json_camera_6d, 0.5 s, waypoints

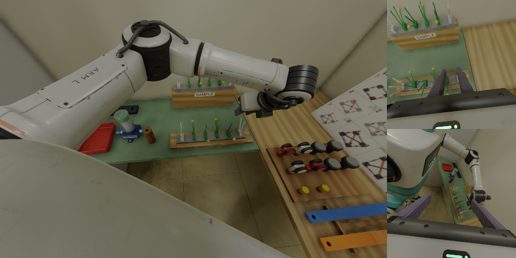R 258 51 105, -66 -2 75, 30 -92 24, 128. L 197 -68 519, -4 8 100, 100 -7 5, 34. Base. Head 24 51. Camera 530, 0 -62 -78
{"right": {"position": [0.258, 0.051, 0.105], "rotation": [-0.686, -0.386, -0.617, 0.304, -0.922, 0.240], "gripper": 0.128}, "left": {"position": [0.197, -0.068, 0.519], "rotation": [-0.077, -0.994, 0.078, 0.996, -0.073, 0.051], "gripper": 0.034}, "base": [0.000, 0.000, 0.000], "head": [0.420, 0.898]}

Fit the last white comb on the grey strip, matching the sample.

{"right": {"position": [0.258, 0.051, 0.105], "rotation": [-0.687, -0.386, -0.616, 0.304, -0.922, 0.240], "gripper": 0.128}, "left": {"position": [0.166, -0.097, 0.505], "rotation": [-0.079, -0.994, 0.077, 0.996, -0.075, 0.057], "gripper": 0.113}, "base": [0.000, 0.000, 0.000], "head": [0.420, 0.898]}
